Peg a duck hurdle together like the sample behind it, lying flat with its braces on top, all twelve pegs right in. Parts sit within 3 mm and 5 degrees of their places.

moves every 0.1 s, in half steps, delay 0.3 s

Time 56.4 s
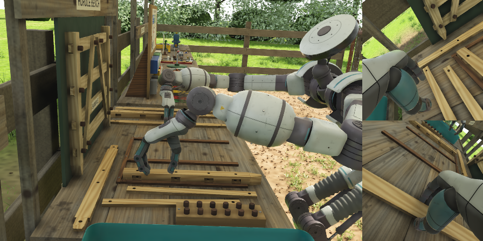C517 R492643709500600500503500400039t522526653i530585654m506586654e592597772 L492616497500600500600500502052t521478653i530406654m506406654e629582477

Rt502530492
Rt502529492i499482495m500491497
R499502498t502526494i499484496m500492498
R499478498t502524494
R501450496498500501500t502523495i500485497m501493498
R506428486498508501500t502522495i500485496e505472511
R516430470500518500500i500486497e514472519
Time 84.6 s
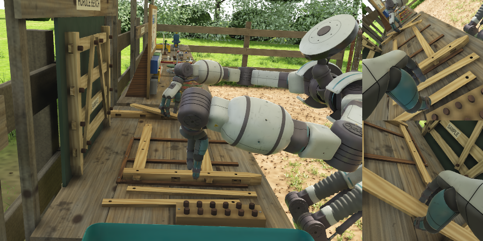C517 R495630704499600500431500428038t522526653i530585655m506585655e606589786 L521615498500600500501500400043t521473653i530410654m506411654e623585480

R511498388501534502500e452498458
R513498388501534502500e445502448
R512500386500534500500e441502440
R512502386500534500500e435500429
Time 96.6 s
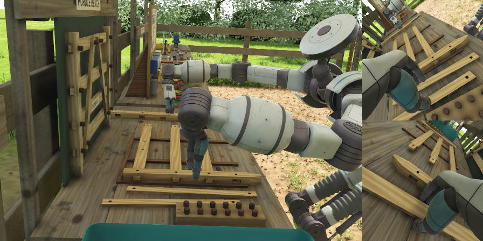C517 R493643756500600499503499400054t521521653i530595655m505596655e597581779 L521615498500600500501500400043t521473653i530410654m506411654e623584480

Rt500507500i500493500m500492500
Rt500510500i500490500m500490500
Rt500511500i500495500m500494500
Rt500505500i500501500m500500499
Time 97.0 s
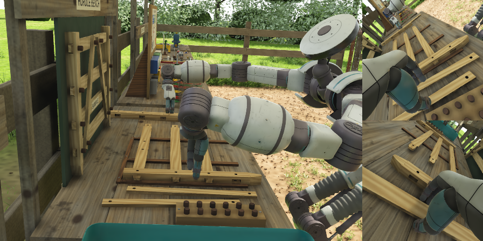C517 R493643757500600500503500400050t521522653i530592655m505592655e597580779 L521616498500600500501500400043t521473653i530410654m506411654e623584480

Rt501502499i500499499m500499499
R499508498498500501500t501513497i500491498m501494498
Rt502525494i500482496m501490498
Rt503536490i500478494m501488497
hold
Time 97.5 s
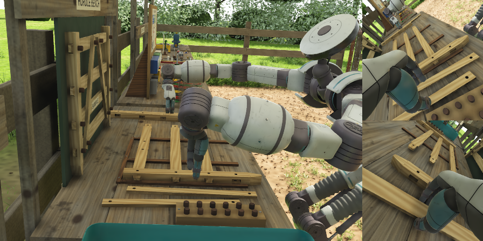C517 R493643757500600500503500400043t521524653i530588654m505588654e597580779 L521616498500600500501500400043t521473653i530410654m506411654e623584480

Rt503534491i499481495m500490497
Rt503532491i499482495
Rt503530492i499483495m500491497
Rt503527493i500485496m500492497
Rt502525494i500486496
R499490498t502523495i500487497m500493498e502488501
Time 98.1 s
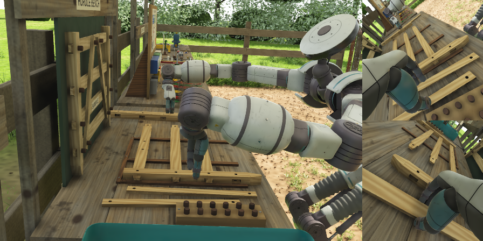C517 R493643757500600500503500400038t521526653i530584654m506585654e597580779 L521615498500600500501500400043t521473653i530410654m506411654e623584480

R499460498i499488497
R506434486498506501500t502522495
R520426463500514500500m500493498
R536446437500522500500t502521496i500488497e550474543
R546474415500530500500e567484551
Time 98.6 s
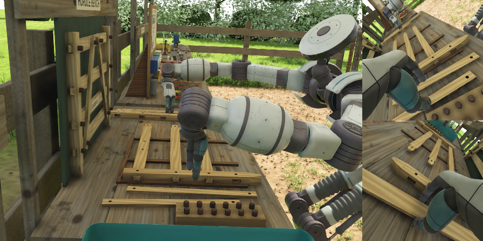C517 R493636755500600499501499400038t521526653i530585654m506585654e598577780 L520616498501600500501500400043t521473653i530410654m506411654e623584480

R552496401498536501500e569494550
R555502396498538499500e562494542
R555500398498538501500e554494534
R557500398498536501500e548490528
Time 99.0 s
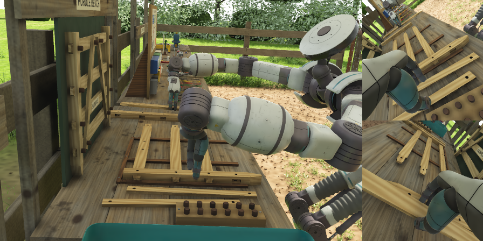C517 R502630739500600500480500402038t521526653i530585654m506585654e611573790 L521616498500600500501500400043t521473653i530410654m506411654e623584480

R557500398496536501500e537486520
R555500396498536501500
R555504396498536501500t502520496i500489497
R553500397498536501500m500494498
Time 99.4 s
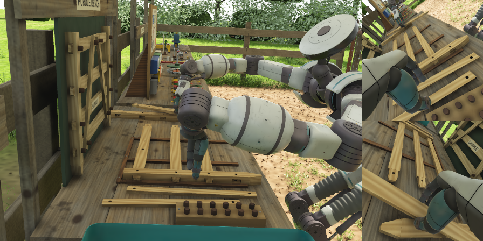C517 R513630717500600500454500411038t521526653i530585654m506585655e621571795 L521615498500600500501500400043t521473653i530410654m506411654e623584480

R553500399498538501500e493480496
R553500399498538501500t501520496e480476487
R555500398500536500500
R555498398500536500500
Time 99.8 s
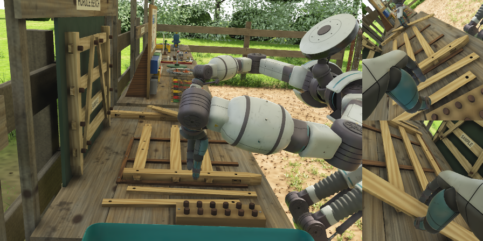C517 R524630695499600500432500427039t521526653i530585654m505585655e621568796 L521616498500600500501500400043t521473653i530410654m506411654e623584480

R553502399500536500500
R553502399500538500500e429480450
R553500399500538500500e416480435
R553498399500536500500e410480420
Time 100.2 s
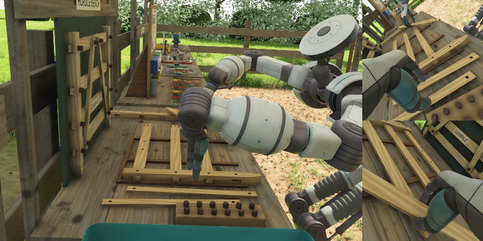C517 R535631676499600500417500445038t521526653i530585654m505585655e615565792 L521616498500600500501500400043t521473653i530410654m506411654e623584480

R553502399500536500500e402478402
R552502399500538500500e398480388
R550504402500536500500e403484378
R546514409500532500500e413490376
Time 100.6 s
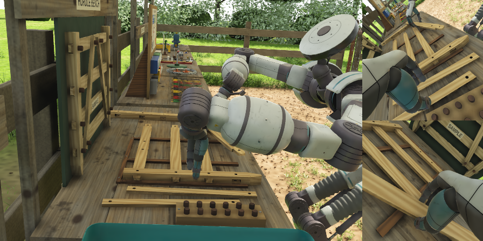C517 R547631652499600500404499473039t521526653i530585654m505585655e593560773 L521616498501600500501500400043t521473653i530410654m506411654e623584480

R536528433502524499500
R519542467501512498500
R507538494
hold
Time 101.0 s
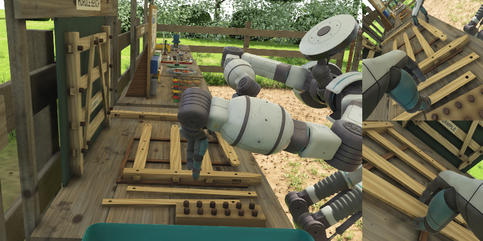C517 R557635633499600500400499496039t521526653i530585654m505585655e575559748 L521616498500600500501500400043t521473653i530410654m506411654e623584480

R499502502
hold
Ri500488497m501493497
R500498500
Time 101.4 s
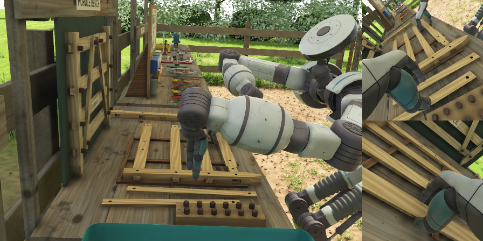C517 R557640633500600500400500497039t521526653i530585654m505585655e573562746 L520615498500600500501500400043t521473653i530410654m506411654e623584480

R499498498
R501502489501500502500t502521495
R502504479501500504500t502522495i499487497m500492498
R501504475
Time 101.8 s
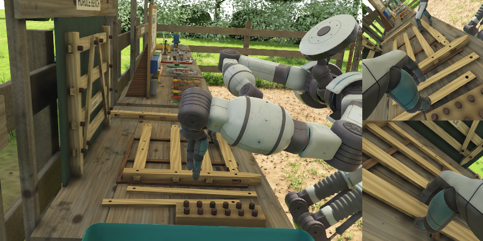C517 R557640632500600500400500497039t521526653i530585654m506585654e573562746 L521616498500600500501500400043t521473653i530410654m506411654e623584480

R500500477t502523495e488496474
R501498481t502522495e491494476
R503500482e491496478
R501500489
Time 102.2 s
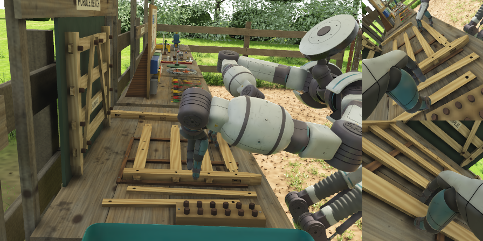C517 R557640628498600501400498497038t521526653i530585654m506586655e570563741 L521616498500600500501500400043t521473653i530410654m506411654e623584480

hold
Rt502520496i500487497
hold
R501498496
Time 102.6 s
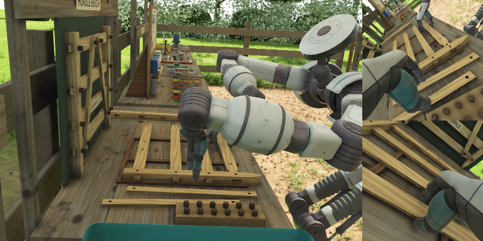C517 R557640625498600501400498497038t521526653i530585654m506586655e569562738 L521616498500600500501500400043t521473653i530410654m506411654e623584480

R501498483
R502500470
R501500462
R501500462e485500456
R501500468e488496466
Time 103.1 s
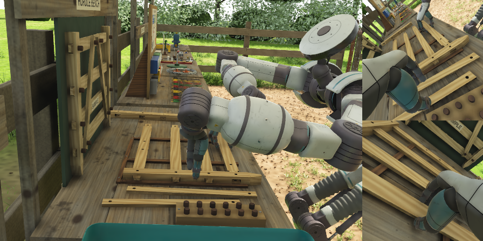C517 R558640622498600500400498497038t521526653i530585655m506585655e568563735 L521616498500600500501500400043t521473653i530410654m506411654e623584480

R500498477e492498473
R500498487e496496487
hold
hold
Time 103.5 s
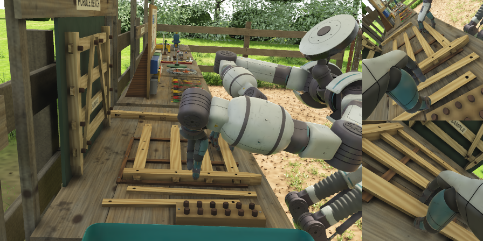C517 R558640616498600501400498497038t521526653i530585654m506585655e565562727 L521616498500600500501500400043t521473653i530410654m506411654e623584480

hold
R499498498
R500500500t502515497i500491498m500494498
Rt501505499i500497499m500498499
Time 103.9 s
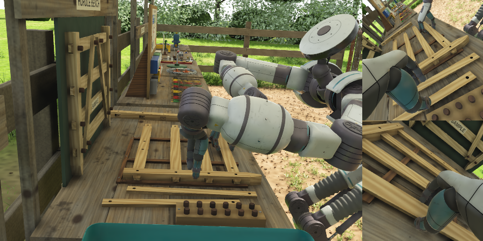C517 R558640615498600501400498497038t520526653i530585654m506585655e565562727 L521616498500600500501500400043t521473653i530410654m506411654e623584480

Rt500499500i500501500m500501500
hold
Ri500501500m500501500
Rt500499500i500501500m500501500
Rt500497500i500503500m500503500
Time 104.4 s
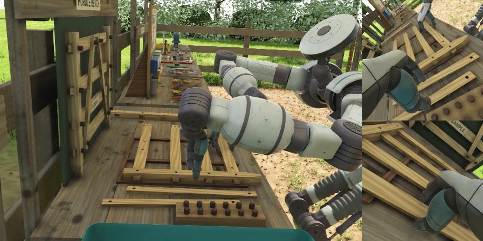C517 R558640615498600501400498497042t520524653i530586655m506587655e565562727 L521616498500600500501500400043t521473653i530410654m506411654e623584480

Rt501494500i500508500m500508500
Rt501494500i500509500m500509500
Rt501497500i500506500m500506500
Rt501500500
Rt500501500
Rt500501500
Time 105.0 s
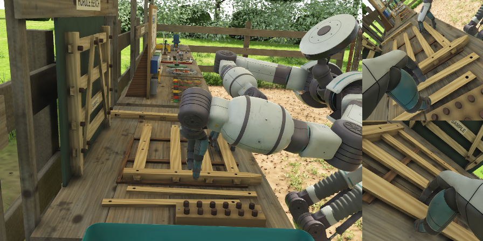C517 R558640615498600501400498497056t521518653i530595655m506595655e565562727 L521616498500600500501500400043t521473653i530410654m506411654e623584480

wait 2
R500470500
R495442506t500502500i500498500m500498500
R477438530500490500500m500499500e525462557
R456454557500478500500t500509499i500495499m500497499e543472596
R440474580500472500500t500502500i500499500m500498500e555494623
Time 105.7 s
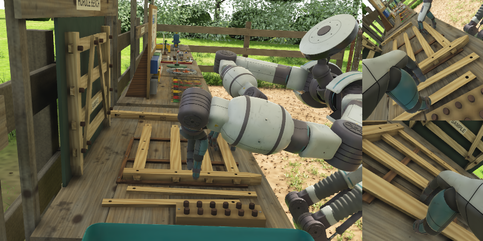C517 R558636615498600500400498497056t521519653i530596655m506596655e566559729 L520616498501600500501500400043t521473653i530410654m506411654e623584480

R432492589498470499500t500505500i500496500m500497500e565512629
R433504591498468499500t500498500i500501500m500500501e570520623
R433502591500468500500i500501500
R433500591500468500500m500501500
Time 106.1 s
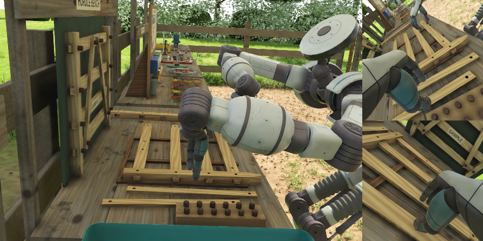C517 R548628628498600501402498481048t521524653i530593654m506593654e577557751 L521615498500600500501500400043t521473653i530410654m506411654e623584480

R432500589498468499500e566516583
R431502589498468499500e563510571
R431502589498468501500
R432500589500468500500
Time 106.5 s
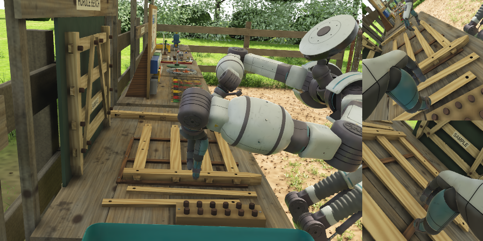C517 R534628647499600501409499458050t521523653i530593654m506593655e591561772 L521616498500600500501500400043t521473653i530410654m506411654e623585480

R433502591500468500500
R431502589500468500500e526518526
R431502589500468500500e515516514
R432500589500466500500e509518510
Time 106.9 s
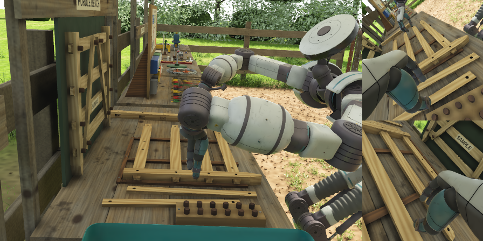C517 R519628667499600500422499438050t521523653i530593654m506593655e601564782 L521616498500600500501500400043t521473653i530410654m506411654e623584480

R433502591500466500500e498522501
R432502589500468500500
R432502589502468499500
R432502589502468501500
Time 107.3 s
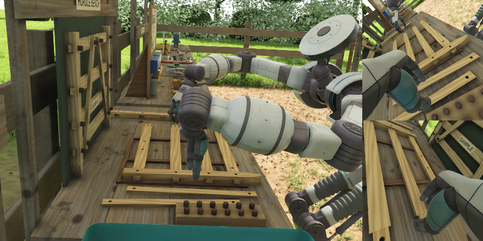C517 R505629686500600499439499421050t521523653i530593654m506593655e603568784 L521616498500600500501500400043t521473653i530410654m506411654e623584480

R432500587501468502500e464516469
R432502587502468499500e454512457
R432500587502468499500e442510444
R435502582502468501500e439510437
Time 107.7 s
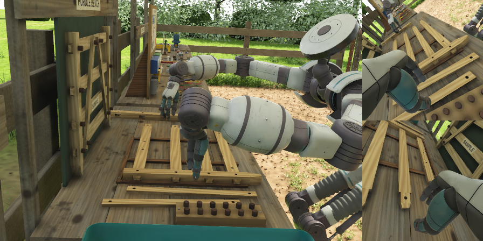C517 R491629705500600499460499409050t521523653i530593654m506593655e598574779 L521616498500600500501500400043t521473653i530410654m506411654e623584480

R438500579504470501500e436504423
R445500568504474501500e433502414
R454498555504480499500
R472500533504488499500
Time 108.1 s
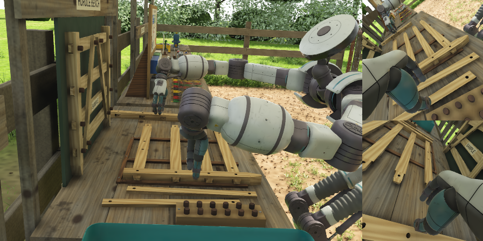C517 R477629724500600498482498402050t521523653i530593654m506593655e585576766 L521616498500600500501500400043t521473653i530410654m506411654e623584480

R489500512504494501500
hold
hold
R500516500
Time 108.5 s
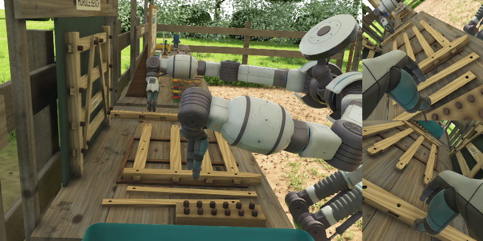C517 R469629734500600498495498400050t521523653i530593654m506593655e575577753 L520616498500600500501500400043t521473653i530410654m506411654e623584480

R498536499504500501500
R498542501
R500536500
R500532500
